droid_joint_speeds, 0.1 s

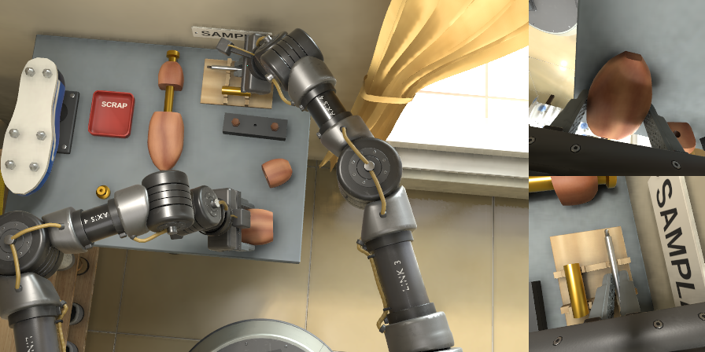R joints 88 4 -99 31 -57 13 -135, 775 -107 28, 34 31 -89, 93 -27 26, 9. L joints 83 10 -88 101 -67 -2 78, 449 -58 19, -8 -42 -90, 98 -19 0, 70. Torso joints 681. Base. Camera 255 -38 1286, 22 -6 -97, -20 -98 1

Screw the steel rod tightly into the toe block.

[0.03, 0.01, 0.01, 0.02, -0.03, 0.00, 0.01, 1.00, 0.03, 0.00, 0.02, 0.02, -0.02, 0.03, 0.03, 0.45, 0.001, 0.000, 0.000, 0.00]
